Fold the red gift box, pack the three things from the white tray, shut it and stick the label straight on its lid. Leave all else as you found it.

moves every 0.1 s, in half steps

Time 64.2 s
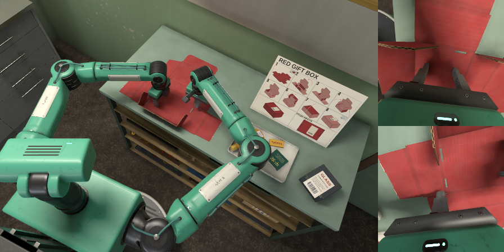C563 R528758407500600500415500553000e568700323 L483765417500600500552500585062e391714413

R596502503495500490500e507498492
R574514504495500492500
R548524504496500494500
R518534503
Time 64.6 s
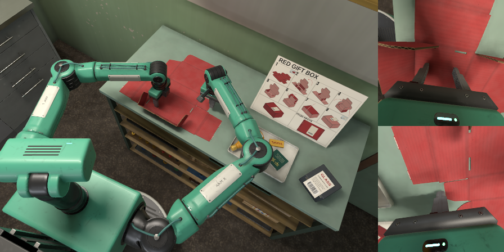C563 R546760408506600496415507553000e569700322 L483765417500600500552500585062e390713413

R498534506500500498500
R483522509
R481504511
R483502509
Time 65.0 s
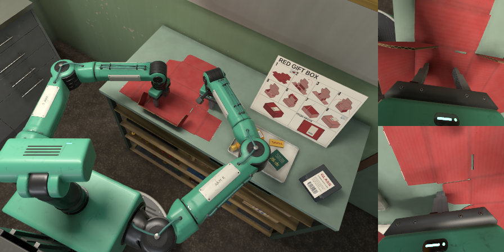C563 R546765410508600496416509553000e568703324 L483765417500600500552500585062e391713413

L500522498
hold
hold
R488496505
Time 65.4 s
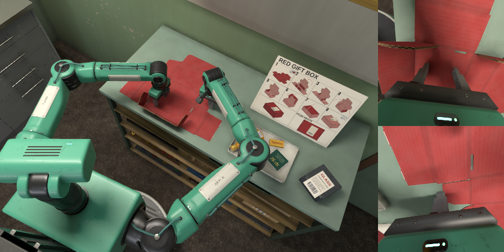C563 R546765410509600495416510553000e568703324 L483765417500600500552500585062e391713413

R488488505
R483474507505500508500
R475462510509498517500
R463454517514498525500
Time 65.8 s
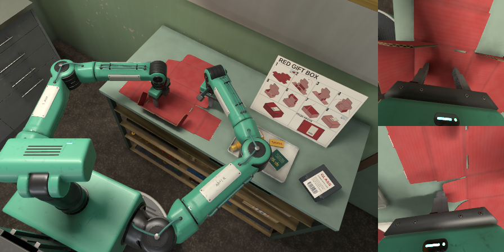C563 R544759411502600499415503553000e568702323 L483765417500600500552500585062e390713413

R450454524518500529500e507500490
R435472535519500534500e500510502
R422496542518498531500e493526511
R431522541512500521500e486534521
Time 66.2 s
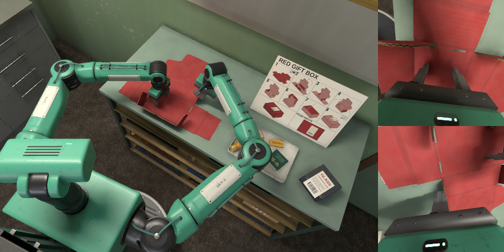C563 R531755419482598512417478551000e569703323 L483765417500600500552500585062e390714413

R441534536507500513500e478526530
R456546527
R473546516
R490528505
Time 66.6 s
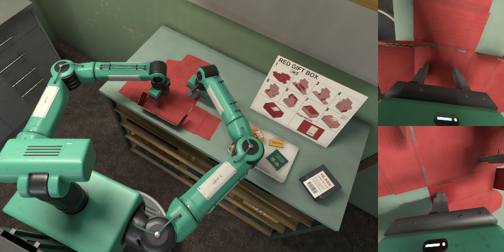C563 R523763423478597513418474551000e565708328 L483765417500600500552500585062e391714413

R498508502
hold
hold
R509488515496498494500
R521474534493498485500
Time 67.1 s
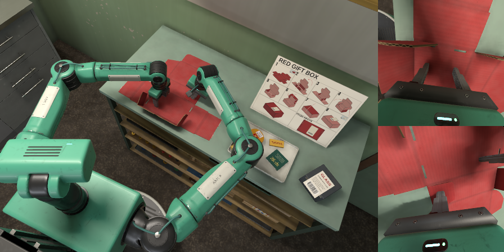C563 R524763424480597512417476551000e563708330 L483765417500600500552500585062e391714413

R534474555491498483500
R545482562491500485500
R549492536495500490500
R544494501496500494500
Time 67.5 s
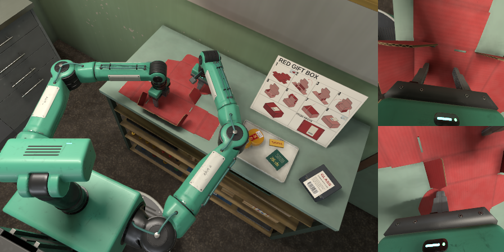C563 R532759435490599506415488551000e552705340 L483765417500600500552500585062e391714413

R526496476498500496500e517490483
R504496470
R494486473502500498500
R492474479504500498500
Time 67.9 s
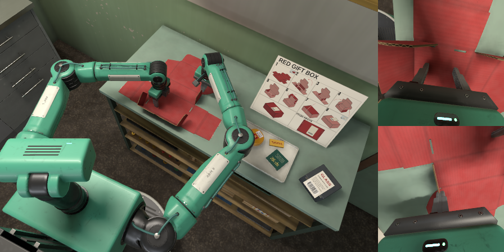C563 R535757430492599506415490551000e557703335 L483765417500600500552500585062e391714413

R486466477510500495500
R480466470517500489500
R477468462523500486500
R471472456527500484500
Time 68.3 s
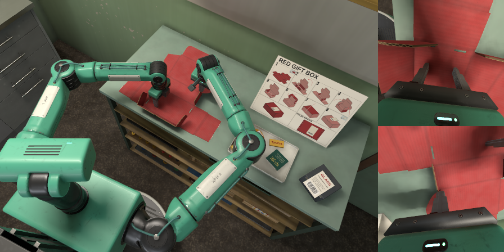C563 R532750424500598519414490550000e565698327 L483765417500600500554500584062e391714413

R470480453529498484500e536476451
R468488451527498484500
R468502451523500486500
R470512453519500489500
